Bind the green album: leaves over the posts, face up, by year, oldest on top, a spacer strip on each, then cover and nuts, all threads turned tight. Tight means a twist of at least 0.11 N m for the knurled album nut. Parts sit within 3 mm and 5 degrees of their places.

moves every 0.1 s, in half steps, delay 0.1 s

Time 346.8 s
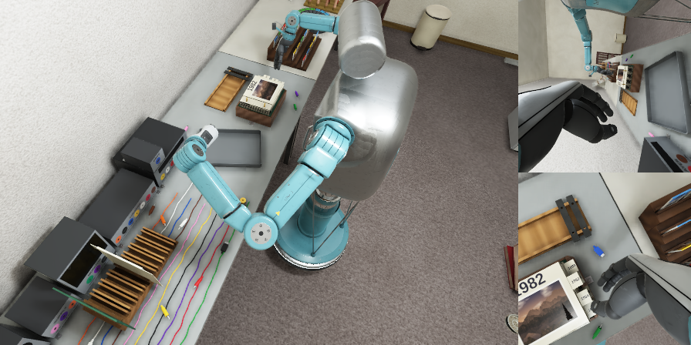C556 R537742569488565425487574566027t514526624i524569625m507568625e614685563 L461703416460573556435521427014t515468624i524438625m506438626e510699331

R512512514515466515500
R515512515514466513500
R515510515514466513500
R514512513514466513500
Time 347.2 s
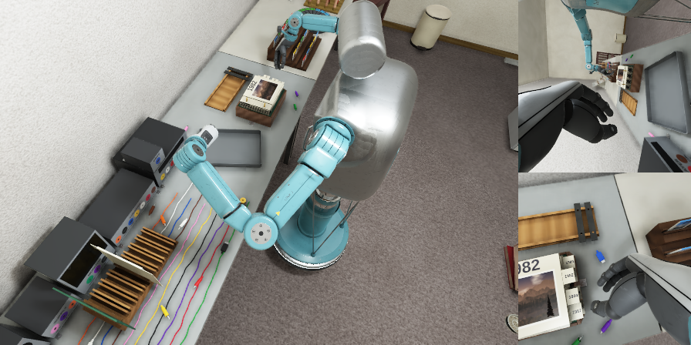C556 R540745573499572431463564567027t514526624i524569625m507568625e617685562 L461703416460573556435521427014t515468624i524438625m506438626e510699331

R512512514514466513500
R513512516512466514500
R515510515512468514500
R514510513515468515500
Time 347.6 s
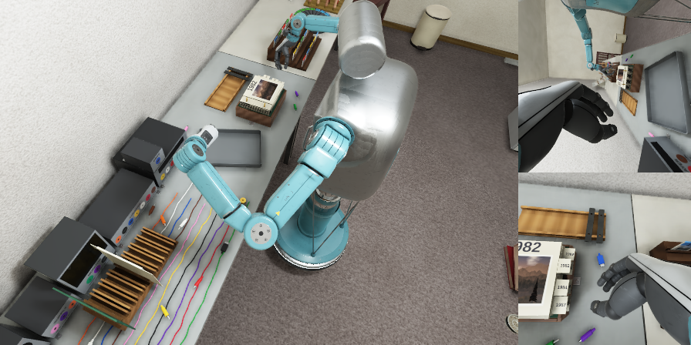C556 R543748576509579439440553560027t514526624i524569625m507568625e620685562 L461703416460573556435521427014t515468624i524438625m506438626e510699331

R513512511515466515500
R514512513514466513500
R517512514514466513500
R516512512514466513500
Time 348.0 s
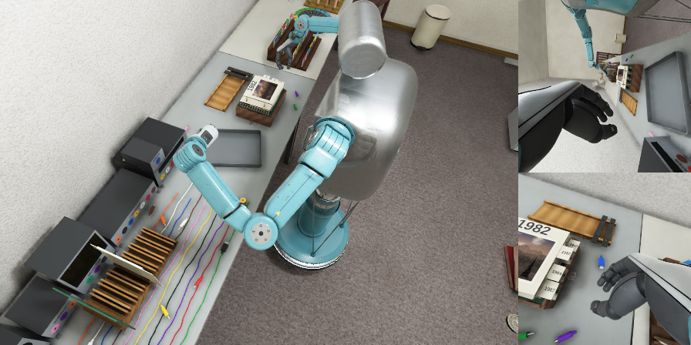C556 R546750579514586451422540548027t514526624i524569625m507568625e623685562 L461703416460573556435521427014t515468624i524438625m506438626e510699331

R516510512514466513500
R517512514514466513500
R515512515514466513500
R516512512514466513500
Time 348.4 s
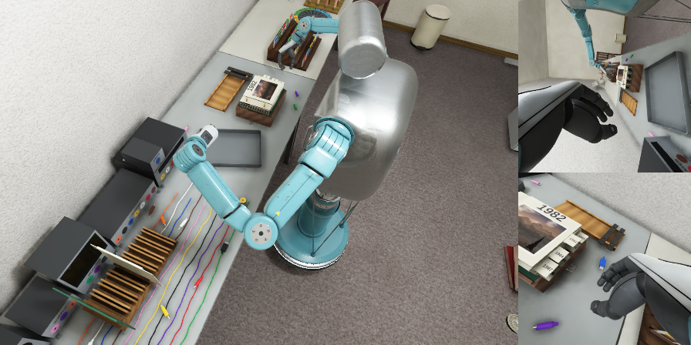C556 R550753583516592464409528530027t514526624i524569625m507568625e626684561 L461703416460573556435521427014t515468624i524438625m506438626e510699331

R516512512515466515500
R516512512513466516500
R517512514514466513500
R517512514514466513500
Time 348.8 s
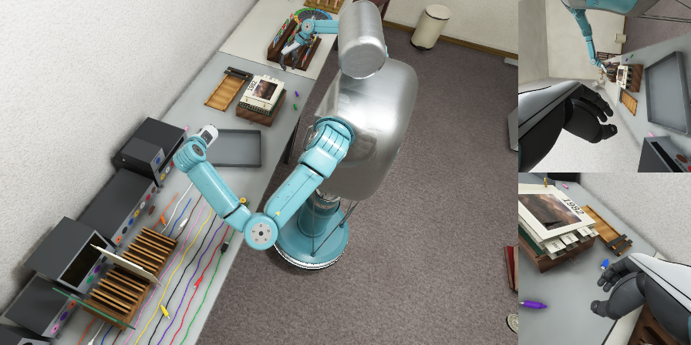C556 R553756586513596477402515508027t514526624i524569625m507568625e628684561 L461703416460573556435521427014t515468624i524438625m506438626e510699331

R517512514514464513500
R518512513514466513500
R517514511514466513500
R516512512513470511500e502502499
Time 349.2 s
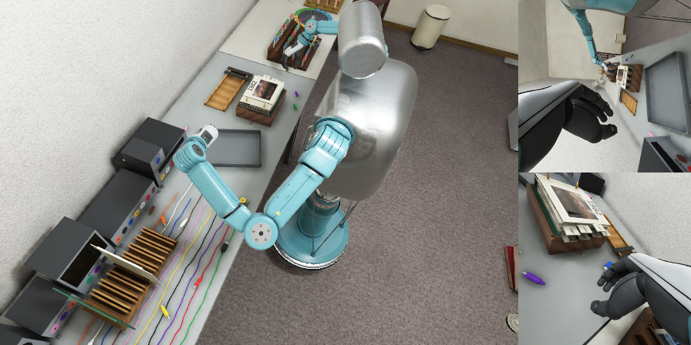C556 R556758589508599490401506484027t514526624i524569625m507568625e629685560 L461703416460573556435521427014t515468624i524438625m506438626e510699331

R512510509510474510500e498500501
R509506509508480507500
R507504505505488504500
R503502501502494504500
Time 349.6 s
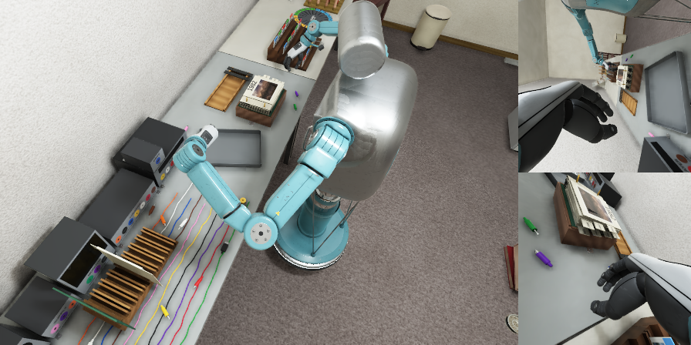C556 R559760592501600499406501466027t514526624i524569625m507568625e629686560 L461703416460573556435521427014t515468624i524438625m506438626e510699331

hold
hold
hold
B499499503
B498494510
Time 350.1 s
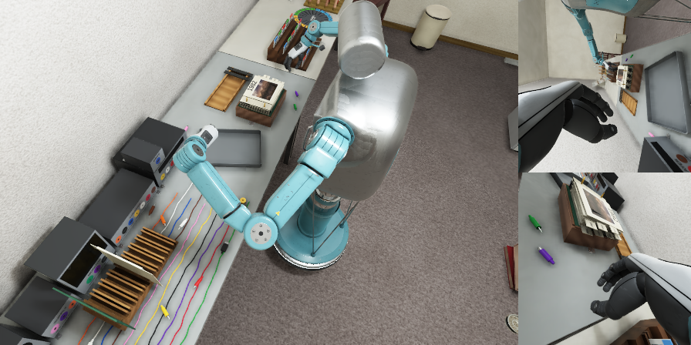C556 R559761592500600500407500463027t514526624i524569625m507568625e629686560 L461703416460573556435521427014t515468624i524438625m506438626e510699331

B496486522
B494478533
B492471544
B490465553
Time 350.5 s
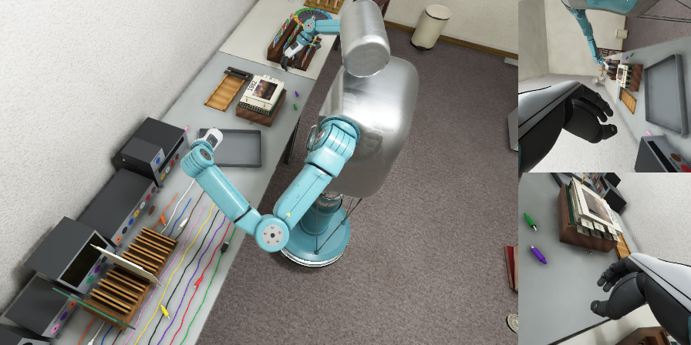C556 R553761593500600500409500458027t514526624i524569625m507568625e625686566 L465703411457573553440521423014t515468624i524438625m506438626e521699330

B489460561
B489456567
B489453571
B488451574
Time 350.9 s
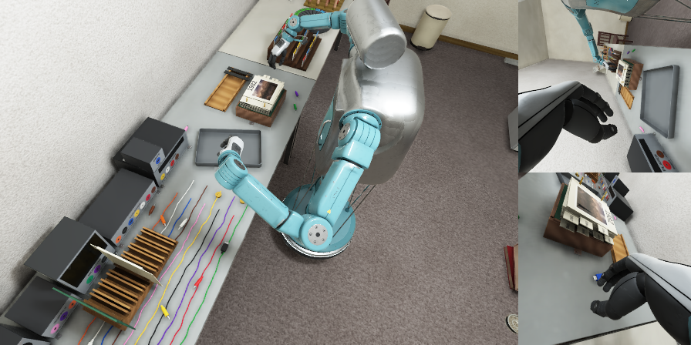C556 R535761596500600500419500442027t514526624i524569625m507568625e611686583 L482703401447572544455521413014t515468624i524438625m506438626e551699331

B488451576
B488451576
B488452573
B488455569
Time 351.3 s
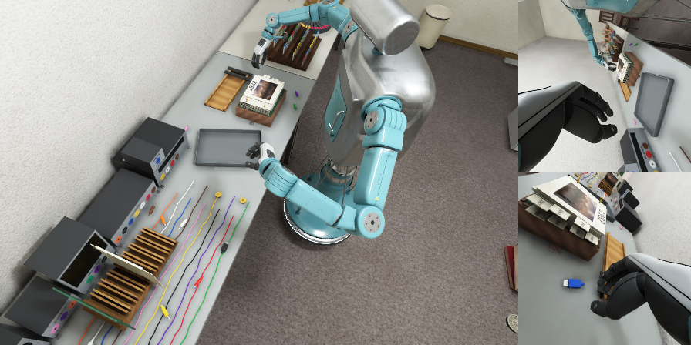C556 R512761595500600500434500425027t514526624i524569625m507568625e588686600 L506703393438572531477521405014t515468624i524438625m506438626e589699341

B489459563
B491463556
B492469548
B493476538
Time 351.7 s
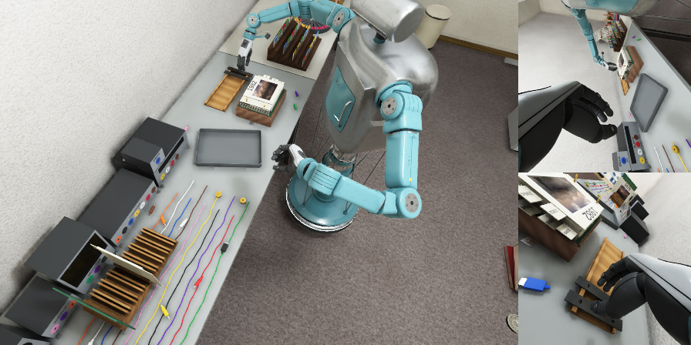C556 R492761590500600500451500413027t514526624i524569625m507568625e566686610 L527703391433572518496521402014t515468624i524438625m506438626e619699356

B495483527
B497490516
hold
hold
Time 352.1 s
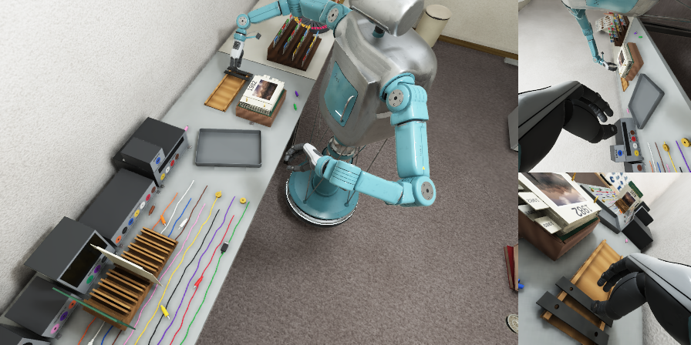C556 R484761587500600500459500409027t514526624i524569625m507568625e556686613 L536703392432573512505521402014t515468624i524438625m506438626e631699365

hold
hold
hold
R498510501
